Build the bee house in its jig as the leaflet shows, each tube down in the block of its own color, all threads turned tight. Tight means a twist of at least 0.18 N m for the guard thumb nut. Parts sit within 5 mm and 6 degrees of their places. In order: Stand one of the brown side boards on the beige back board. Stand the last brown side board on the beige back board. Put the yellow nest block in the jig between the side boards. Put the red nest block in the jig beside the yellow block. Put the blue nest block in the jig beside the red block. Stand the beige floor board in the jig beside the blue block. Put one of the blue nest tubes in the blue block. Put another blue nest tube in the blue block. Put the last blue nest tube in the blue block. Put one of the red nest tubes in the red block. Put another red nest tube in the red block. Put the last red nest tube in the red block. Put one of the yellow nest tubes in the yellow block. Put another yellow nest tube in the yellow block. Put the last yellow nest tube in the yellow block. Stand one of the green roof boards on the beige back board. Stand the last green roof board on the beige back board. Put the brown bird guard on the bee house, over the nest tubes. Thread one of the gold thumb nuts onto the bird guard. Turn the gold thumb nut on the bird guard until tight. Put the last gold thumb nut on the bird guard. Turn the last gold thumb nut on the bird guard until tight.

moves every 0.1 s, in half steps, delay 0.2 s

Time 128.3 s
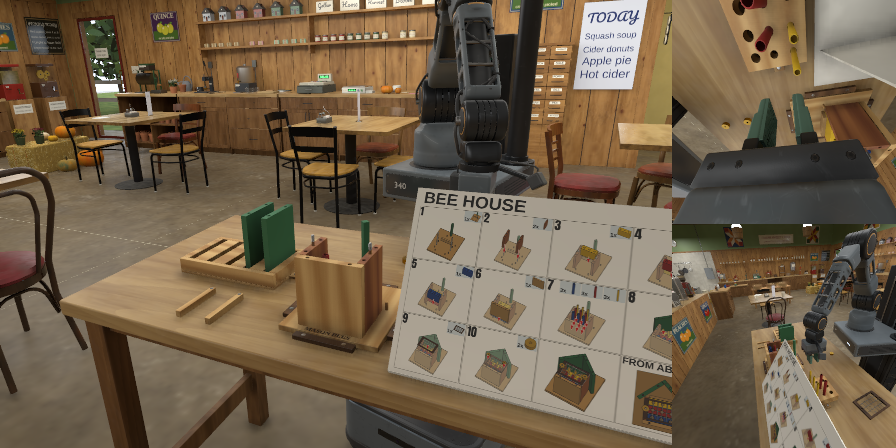C519 R570577455500600500458500409023e571467514

R539516492
R523514496
R510510499
R504508497
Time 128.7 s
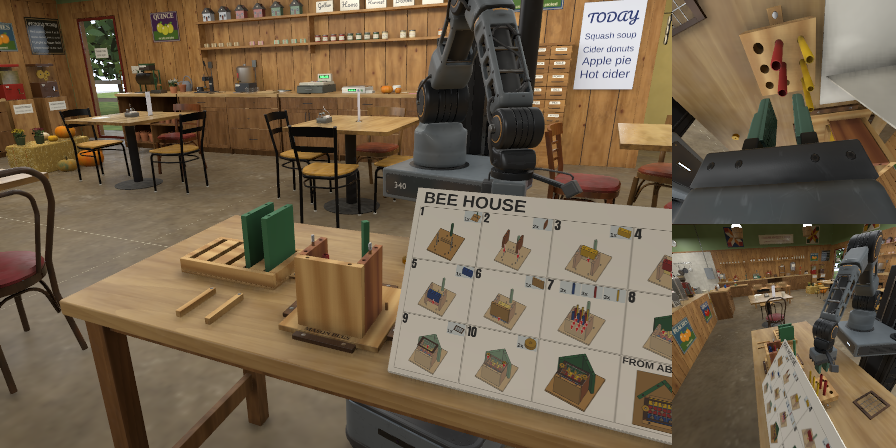C519 R580580453500600500458500409023e575470511

R501504498
hold
hold
R500508500
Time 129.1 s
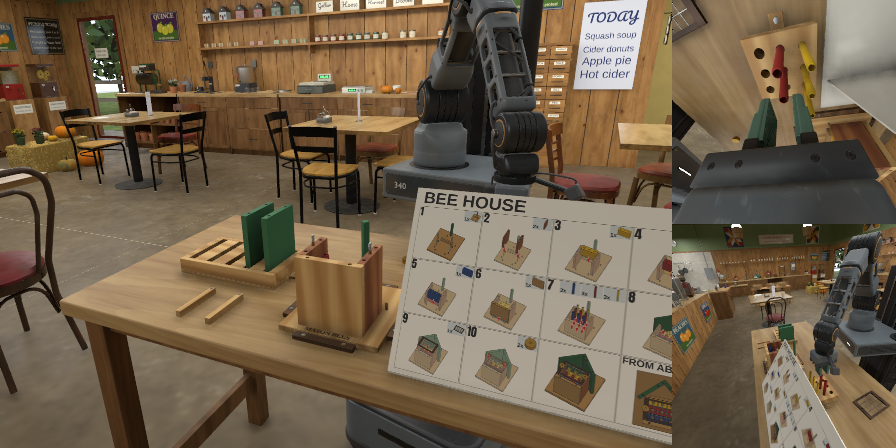C519 R581582453500600500458500409023e576471510

R500516500
R500528500
R499532502
R497528501
R498518499
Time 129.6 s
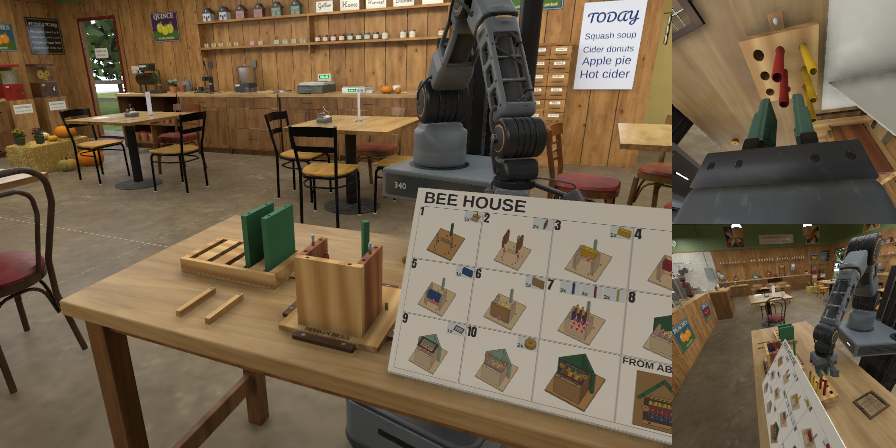C519 R581586453500600500458501409023e576473507

R500508500
hold
hold
R500500500500502500487
